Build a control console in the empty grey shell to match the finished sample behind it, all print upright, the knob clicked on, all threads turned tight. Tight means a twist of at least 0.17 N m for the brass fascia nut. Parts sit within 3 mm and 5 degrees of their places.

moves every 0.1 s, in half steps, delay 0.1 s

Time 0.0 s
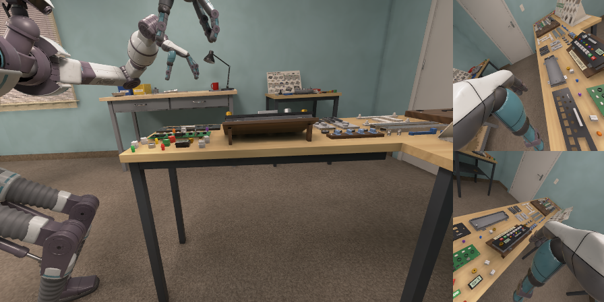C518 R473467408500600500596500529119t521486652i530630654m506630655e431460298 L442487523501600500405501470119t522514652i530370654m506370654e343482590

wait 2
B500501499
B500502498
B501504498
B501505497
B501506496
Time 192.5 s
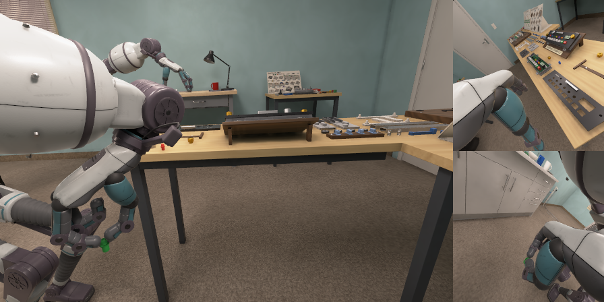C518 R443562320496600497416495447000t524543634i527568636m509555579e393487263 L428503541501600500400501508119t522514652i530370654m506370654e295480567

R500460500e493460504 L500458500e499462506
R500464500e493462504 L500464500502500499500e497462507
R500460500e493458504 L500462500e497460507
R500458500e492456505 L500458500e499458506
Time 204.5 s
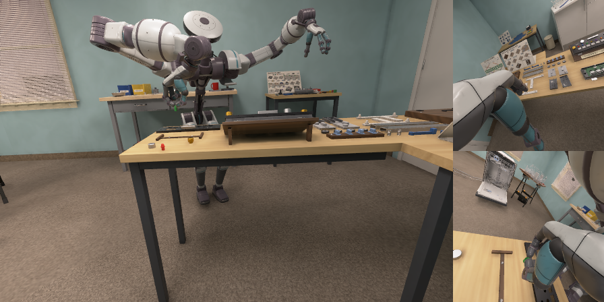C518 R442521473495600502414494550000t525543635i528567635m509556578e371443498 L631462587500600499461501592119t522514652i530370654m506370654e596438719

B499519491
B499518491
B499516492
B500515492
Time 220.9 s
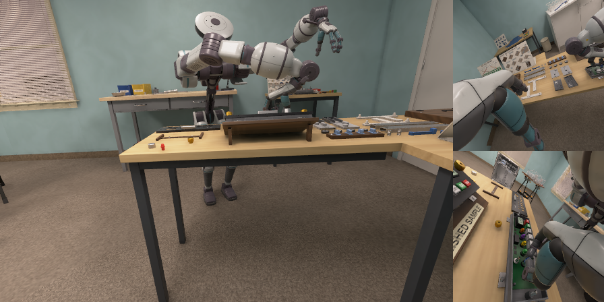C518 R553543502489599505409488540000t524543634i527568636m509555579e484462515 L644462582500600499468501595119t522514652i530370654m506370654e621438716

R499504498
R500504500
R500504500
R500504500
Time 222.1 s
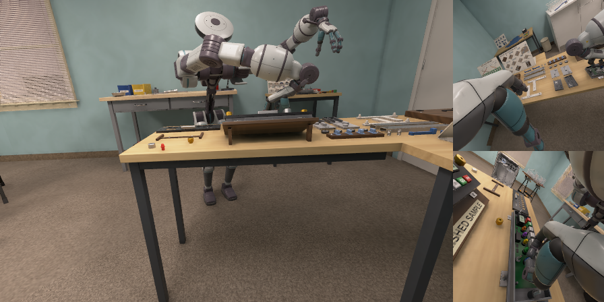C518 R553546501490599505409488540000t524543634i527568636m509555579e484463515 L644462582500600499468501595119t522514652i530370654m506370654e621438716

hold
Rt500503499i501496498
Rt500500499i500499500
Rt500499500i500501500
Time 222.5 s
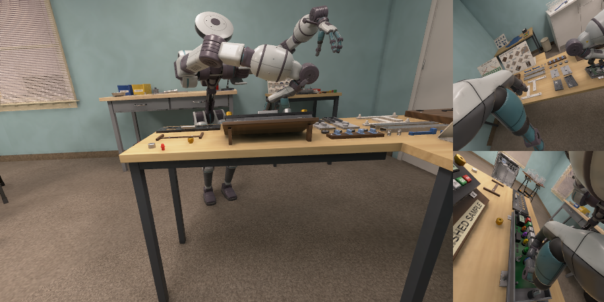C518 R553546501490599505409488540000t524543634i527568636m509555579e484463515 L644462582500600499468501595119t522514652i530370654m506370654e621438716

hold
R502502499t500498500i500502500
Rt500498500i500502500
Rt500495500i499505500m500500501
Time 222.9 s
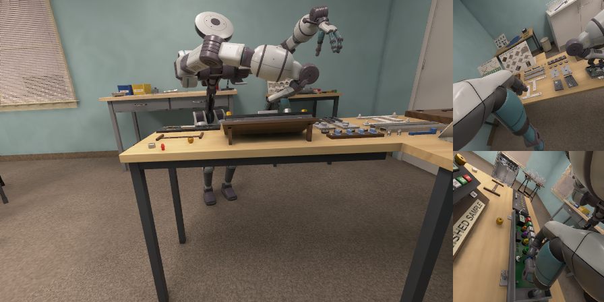C518 R553546501490599505409488540000t524542633i527570636m509555579e484464515 L645462582500600499468501595119t522514652i530370654m506370654e621438716

Ri499507499m500499507
Rt500498500i499505499m500500507
Rt500501500m500500508
R500494500t500502500m500500507
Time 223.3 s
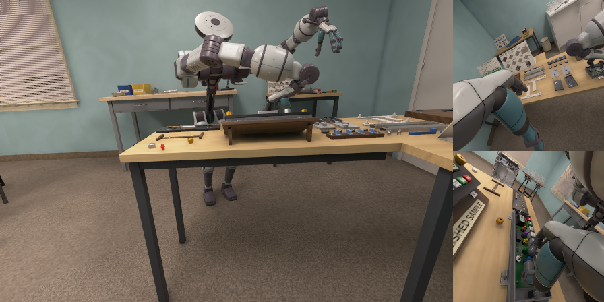C518 R553546501490599505409488540006t524538633i526576636m509554585e484464515 L644462582500600499468501595119t522514652i530370654m506370654e621438716

R498482501m500500506
R494464499
R485446495e485452498
R459444483e459444488
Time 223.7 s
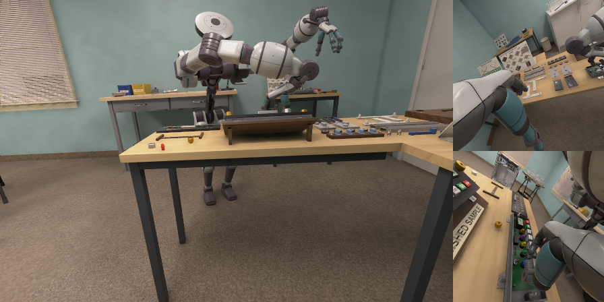C518 R552541501490599505409488540005t524540633i526576636m509554592e483461515 L645462582500600499468501595119t522514652i530370654m506370654e621438716

R424458470m500500501e433444476
R399480460e407454469
R389492454e398468465
R388498453500502500500e392476471
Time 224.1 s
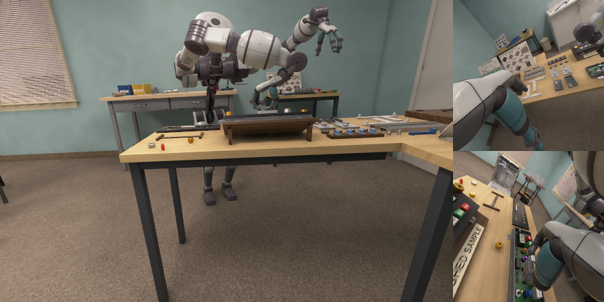C518 R535533495490599505409489540005t524540633i526576636m509554593e469449510 L644462582500600499468501595119t522514652i530370654m506370654e621438716

R388498453499502498500e394480474
R387500455e402474483
R388500453e415456497
R392502448500502500500e422470497
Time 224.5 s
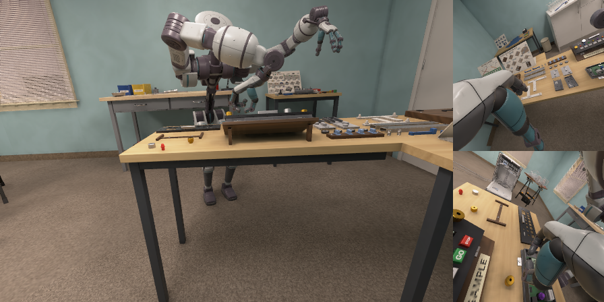C518 R513533486492600504409491541005t524540633i526576636m509554593e446443505 L645462582500600499468501595119t522514652i530370654m506370654e621437716

R399496436e422482497
R405498428499500498500
R411500419
R414500415498502501500
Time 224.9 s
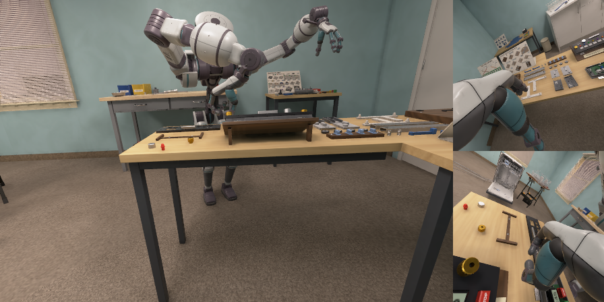C518 R488533471493600504409492541005t524540633i526576636m509554593e429439504 L644462582500600499468501595119t522514652i530370654m506370654e621438716

R416500411497502499500e458508498
R416500411e464506499
R415500414497500499500e467508500
R415500414e471512499
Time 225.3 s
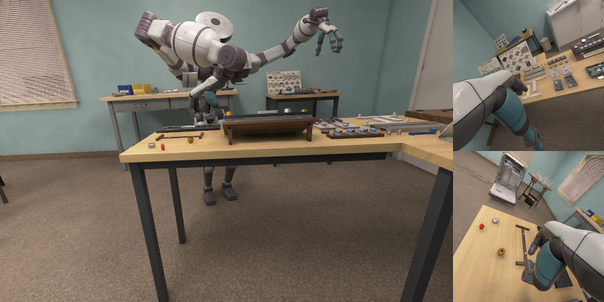C518 R469533452494600504410493542005t524540633i526576636m509554593e419441504 L645462582500600499468501595119t522514652i530370654m506370654e621438716

R417500413497500499500e479516497
R417502413e480528494
R417506413496500500500
R431520428
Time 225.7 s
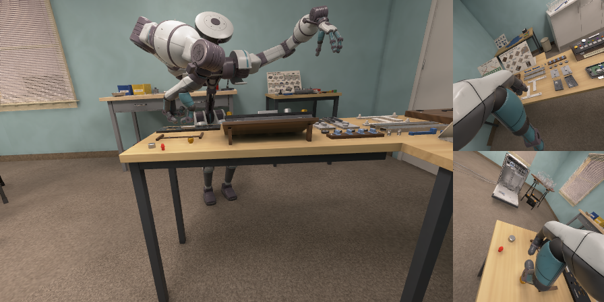C518 R450533433495600504410494543005t524540633i526576636m509554593e413446503 L644462582500600499468501595119t522514652i530370654m506370654e621438716

R454534449
R476540473
R494530490
R502516499497500499500
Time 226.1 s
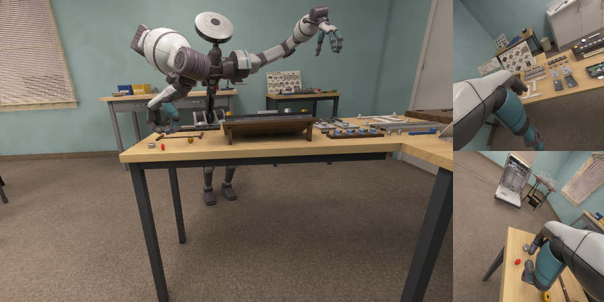C518 R441540424495600504410494543005t524540633i526576636m509554593e413453502 L644462582500600499468501595119t522514652i530370654m506370654e621438716

R503506501
hold
hold
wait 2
R495506496t500497500i500503500
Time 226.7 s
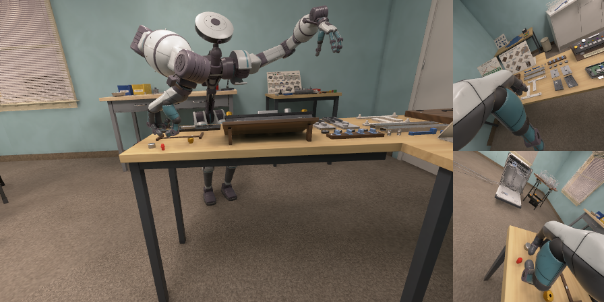C518 R441541424495600503410495543005t524540633i526576636m509554593e413454501 L645462582500600499468501595119t522514652i530370654m506370654e621438716

R490514492t500495500i500505500
R488526489t500496500
R488534489
R493530493
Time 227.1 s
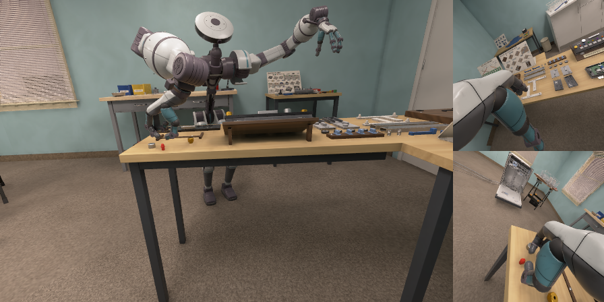C518 R439544422496600503410495543010t524536633i526580636m509554593e413456501 L644462582500600499468501595119t522514652i530370654m506370654e621438716

R499518498498502501500
R500506500
R501502502500500500500
hold
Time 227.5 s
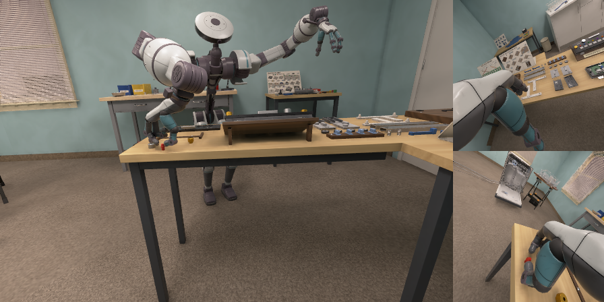C518 R438549421495600502410495544011t524536633i526581636m509554593e414459501 L645462582500600499468501595119t522514652i530370654m506370654e621438716

hold
Rt500503500i500498500
Rt500506500i500495500
Ri500495500
Rt500503500i500495500
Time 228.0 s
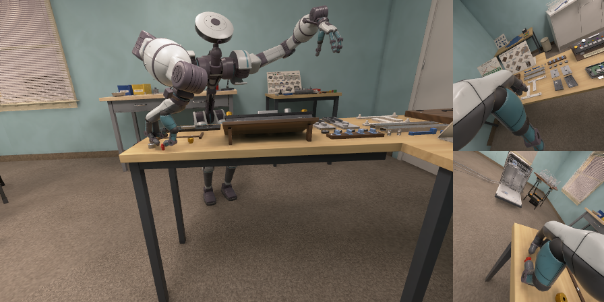C518 R439549421495600502410495543006t524540633i526578636m509554593e414459501 L645462582500600499468501595119t522514652i530370654m506370654e621438716

Rt500501500i501495500
Rt500501500i501495500
Rt500502500i501495500
Rt500504500i501495500
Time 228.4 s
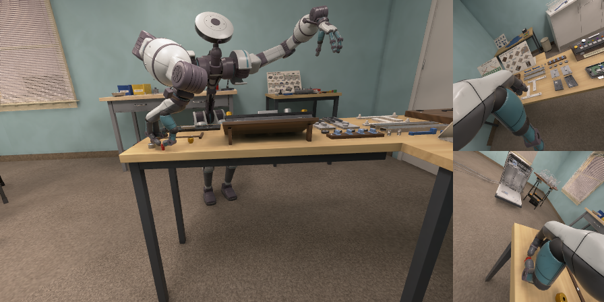C518 R439549421495600502410495543001t524542633i527572636m509554593e414459501 L645462582500600499468501595119t522514652i530370654m506370654e621438716

Rt500504500i500495500
Rt500504500i500495500
Rt500501499i500498499
Rt501503498i501496497m500500498
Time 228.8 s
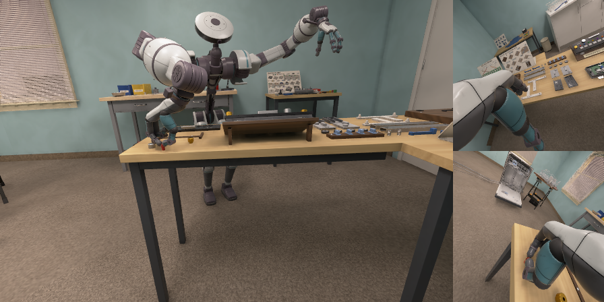C518 R439548421495600502410495543000t524544634i527569637m509554593e414459501 L645462582500600499468501595119t522514652i530370654m506370654e621438716

Rt501506496i502494495m500499496
hold
Rt500508496i501493496m500500496
Rm500500496
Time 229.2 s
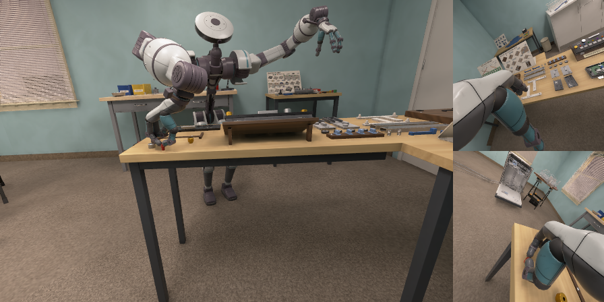C518 R439549421495600502410495543000t524544634i528569636m509553589e414459501 L645462582500600499468501595119t522514652i530370654m506370654e621438716

Rm500500496
Rm500500496
hold
R500498500m500500496
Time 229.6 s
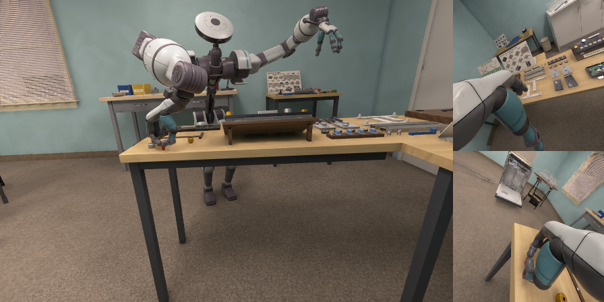C518 R439549421495600502410495543000t524544634i527569636m509554584e414459501 L645462582500600499468501595119t522514652i530370654m506370654e621438716

R500488500
R500470500m500500497
R506440506m500501498
R515420516
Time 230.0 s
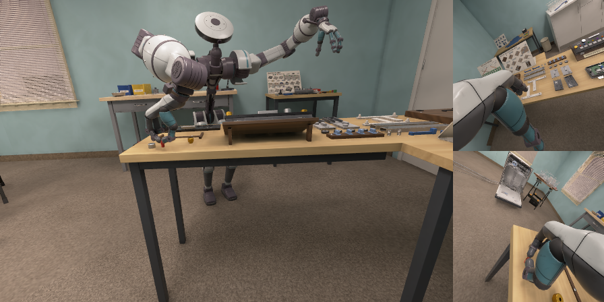C518 R439544421495600502410495543000t524544634i527569636m509554581e413457501 L645462582500600499468501595119t522514652i530370654m506370654e621438716

R539434539501500502500e496448509 Le502500499
R562460560m500501499
R578484571
R580498575
